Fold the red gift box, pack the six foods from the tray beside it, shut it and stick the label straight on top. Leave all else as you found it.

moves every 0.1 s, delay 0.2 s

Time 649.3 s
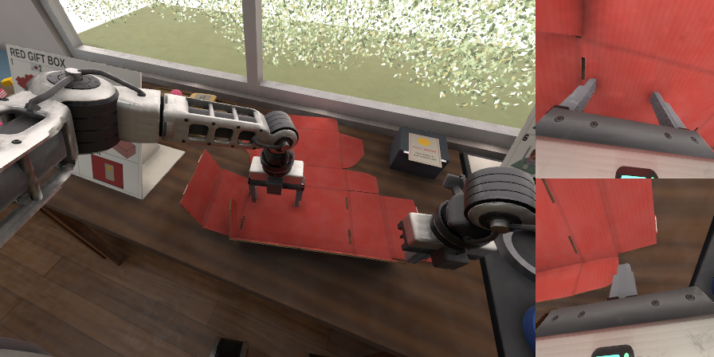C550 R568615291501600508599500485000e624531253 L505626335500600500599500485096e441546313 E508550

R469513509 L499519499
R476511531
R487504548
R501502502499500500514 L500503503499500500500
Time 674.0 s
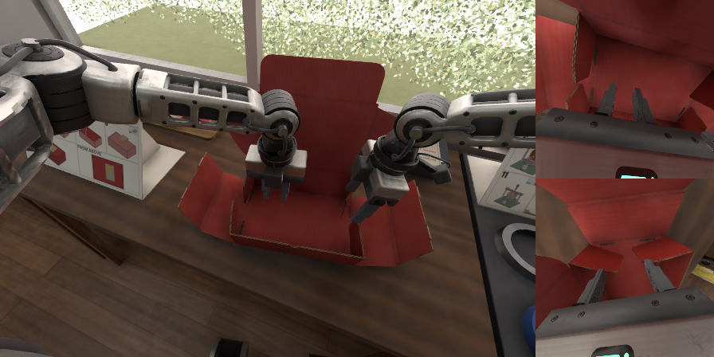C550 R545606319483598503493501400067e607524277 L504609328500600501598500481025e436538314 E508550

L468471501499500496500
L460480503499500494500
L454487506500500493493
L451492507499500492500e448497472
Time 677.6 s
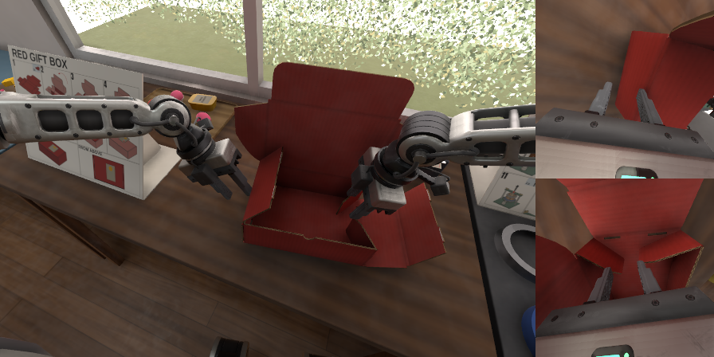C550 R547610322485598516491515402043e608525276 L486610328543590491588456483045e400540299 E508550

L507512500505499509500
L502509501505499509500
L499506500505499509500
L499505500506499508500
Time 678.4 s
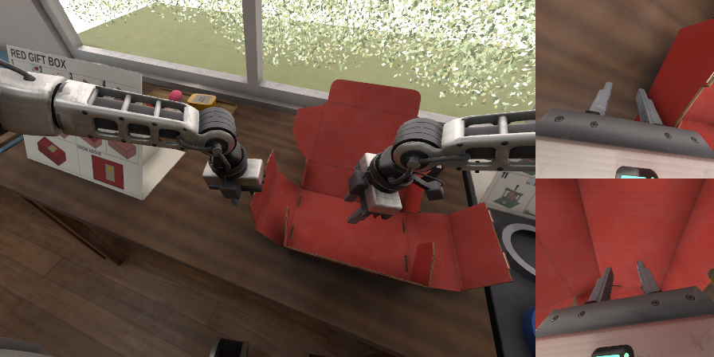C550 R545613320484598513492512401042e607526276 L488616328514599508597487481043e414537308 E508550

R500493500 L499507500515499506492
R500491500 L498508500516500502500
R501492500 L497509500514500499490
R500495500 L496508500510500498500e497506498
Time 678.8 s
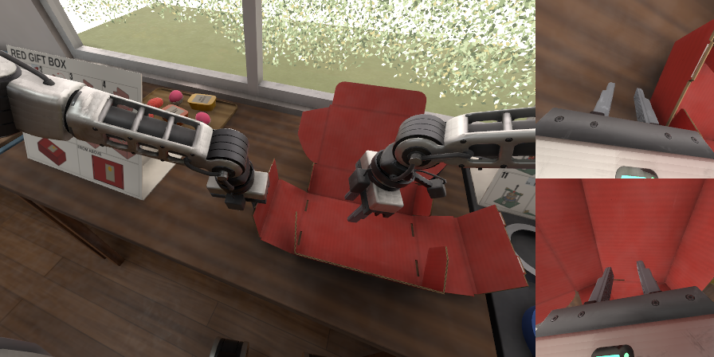C550 R545611320484598513492512401042e607526276 L488619328506596526598499481035e419536310 E508550

L496506501506500499500e498502499
hold
L499502500501500500500
hold
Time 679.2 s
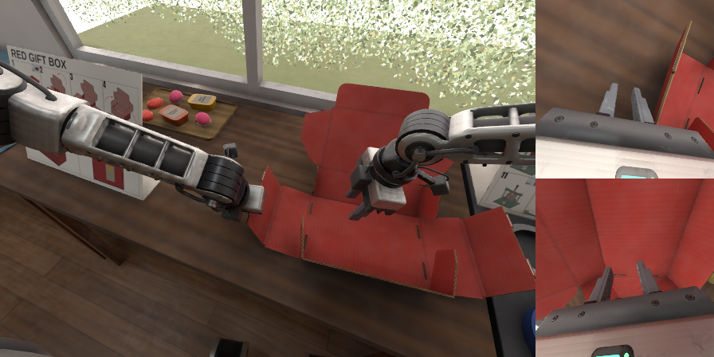C550 R545609320484598513492512401042e608524276 L486622328508592538598500481025e418539309 E508550

L500501500500500500491
hold
L500500500
hold
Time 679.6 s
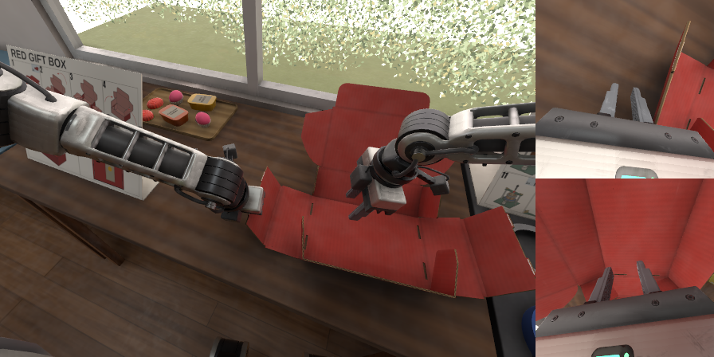C550 R545609320484598513492512401042e608524276 L486622328508592539598499481016e417539309 E508550

hold
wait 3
R500500499 L500499499
hold
hold
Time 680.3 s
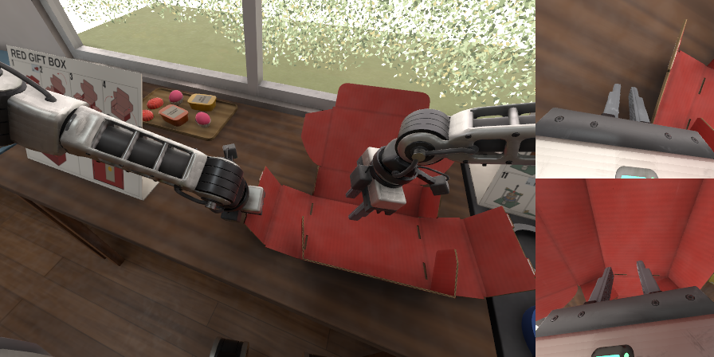C550 R545609320484598513492512401042e608524276 L486622328508592539598499481016e417539309 E508550

hold
L499500501500500500492
L498499501
hold
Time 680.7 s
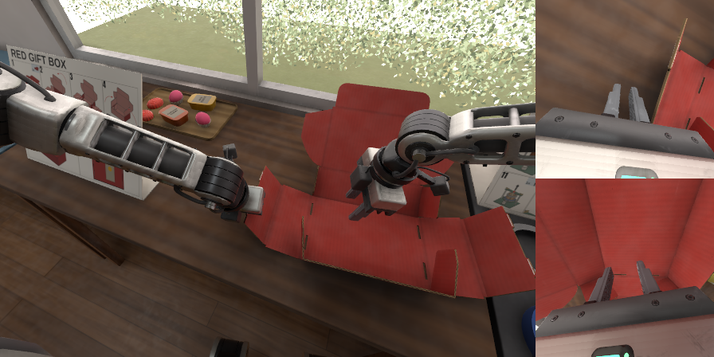C550 R545609320484598513492512401042e608524275 L486622327508592539598499481016e417539309 E508550

hold
L500505500
L500510499
L500513499
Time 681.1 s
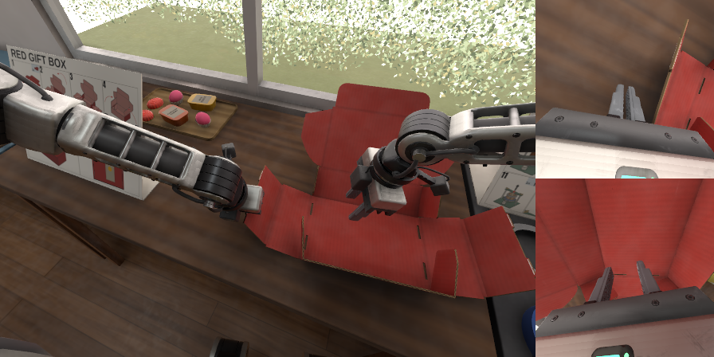C550 R545609320484598513492512401042e608524275 L486621328508592539598499481007e417539309 E508550

L501512500
L501512500
L500511500
L499510500
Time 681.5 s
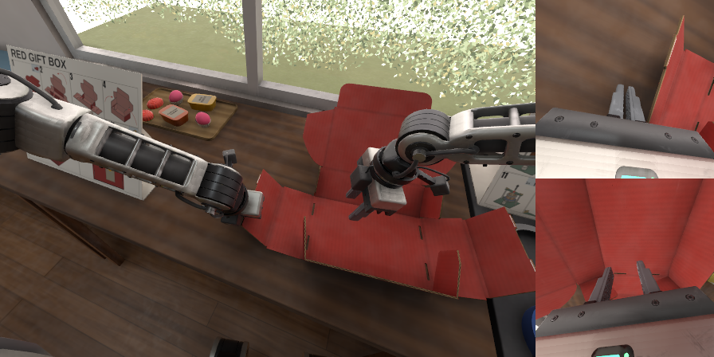C550 R545609320484598513492512401042e608524275 L486626328508592539598499481007e418542309 E508550

hold
hold
R500500501
hold
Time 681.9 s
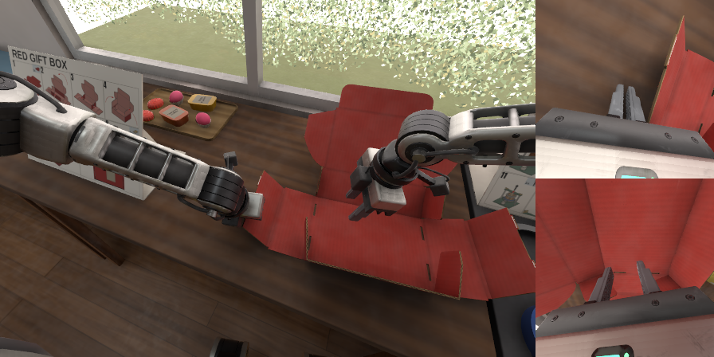C550 R545610320484598513492512401042e608525276 L486627328508592540598500481007e418542309 E508550

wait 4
R500500502
hold
hold
hold
L499512500
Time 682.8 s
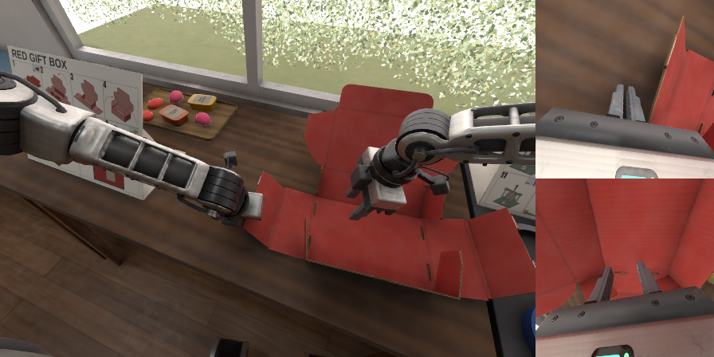C550 R545609320484598513492512401042e608525276 L486626328508591540598500481007e418542309 E508550

L499514500
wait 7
L499505500
L499497500499500500503
R500500501 L499491500
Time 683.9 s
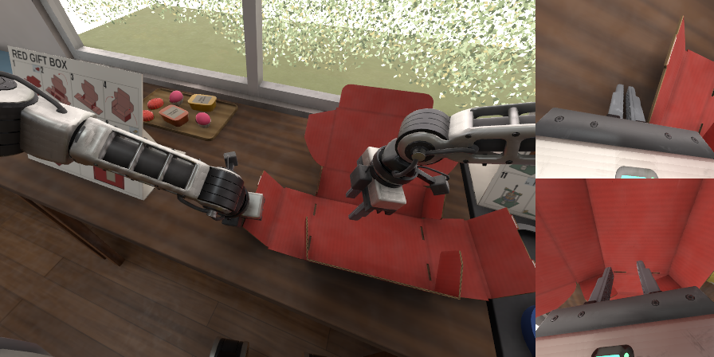C550 R545609320484598513492512401042e608525276 L486626328508591540598500481007e418542309 E508550

L500488500500500500508
L501493500
hold
hold
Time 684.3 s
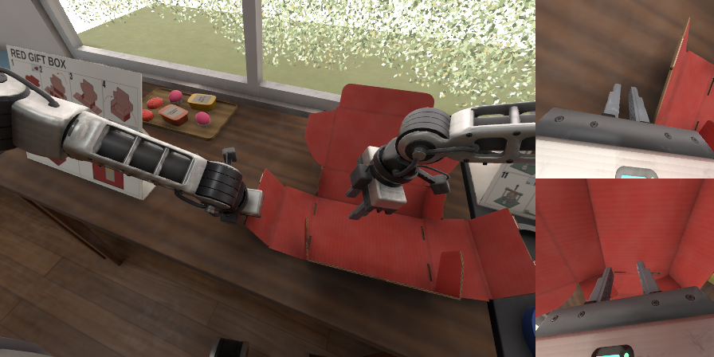C550 R545609320484598513492512401042e608524276 L486623327508592539598500481016e417540309 E508550

L500499500
L500498500
L500496500500500500493
L499496500
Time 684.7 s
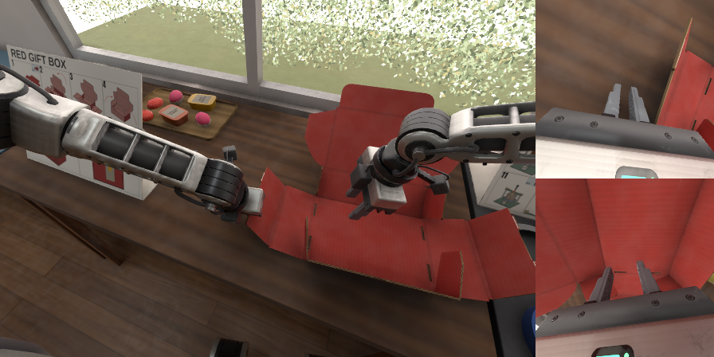C550 R545609320484598513492512401042e608524276 L486623327508592539598500481016e417540309 E508550

hold
L500500500
hold
L500505500
L500511500
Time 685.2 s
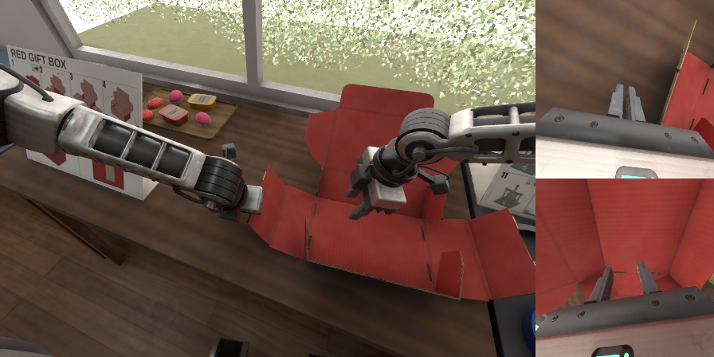C550 R545609320484598513492512401042e608524276 L486621327508592539598500481008e417539309 E508550

L500514500
L500513500
L500512500
L500511500
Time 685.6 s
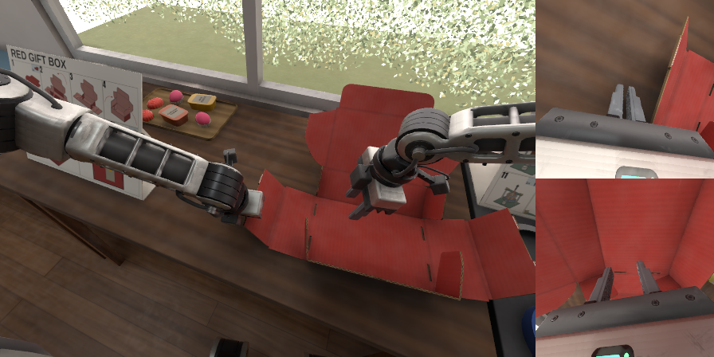C550 R545609320484598513492512401042e608524276 L486625328508592539598500481008e418541309 E508550

L500512500
hold
R501501501
hold
hold
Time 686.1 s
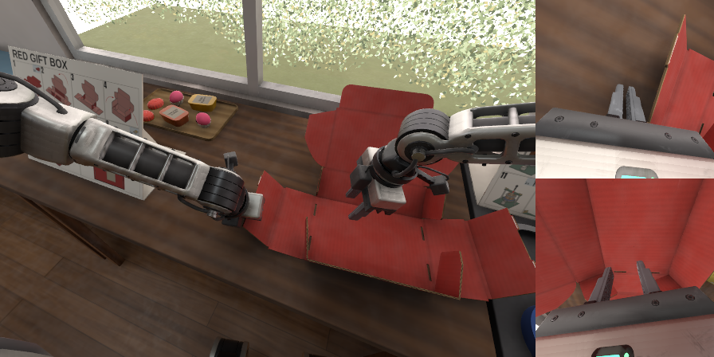C550 R545609320484598513492512401042e608525276 L486627328508591540598500481008e418543309 E508550

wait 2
L500504501
L500496501499500500505
L500491501
R499499500 L500488500500500499503
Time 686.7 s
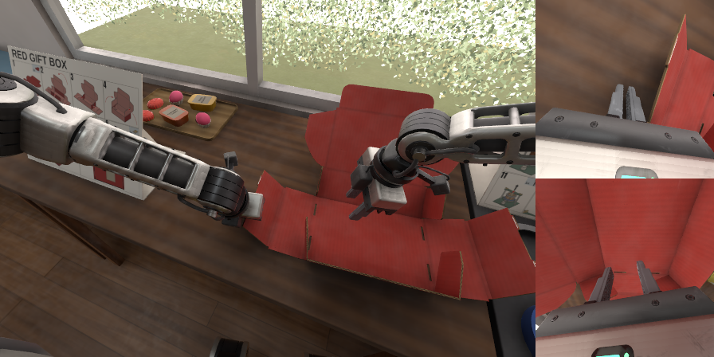C550 R546609320484598513492512401042e608524276 L486626328507592539598500481008e418542309 E508550

R499500500 L500493499
L501498500500500500500
hold
hold
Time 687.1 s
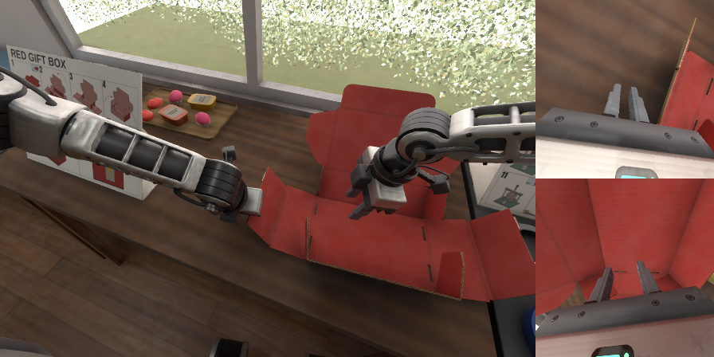C550 R545609320484598513492512401042e608524276 L486623327508592539598499481016e417540308 E508550

L500498500
L500496500500500500493
L499496500
L499498500
